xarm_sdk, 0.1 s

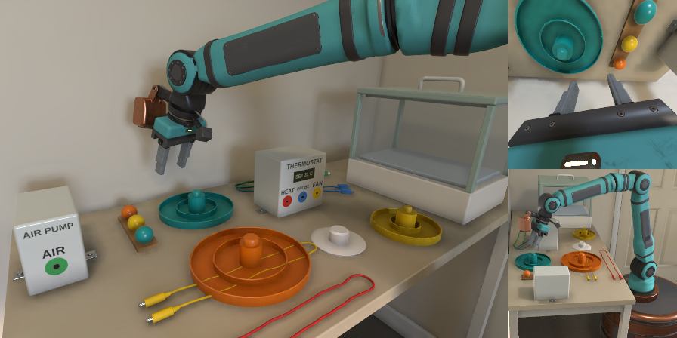R 782 297 134, 34 14 -93, -39 92 0, 54. Camera 107 513 349, 79 -53 -31, -55 -84 3
arm.set_servo_cartesian([781.8, 297.1, 133.7, -179.9, 21.7, -157.0])
arm.set_gripper_position(417)

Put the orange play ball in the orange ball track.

arm.set_servo_cartesian([799.7, 355.0, 103.5, -180.0, 26.1, -153.0])
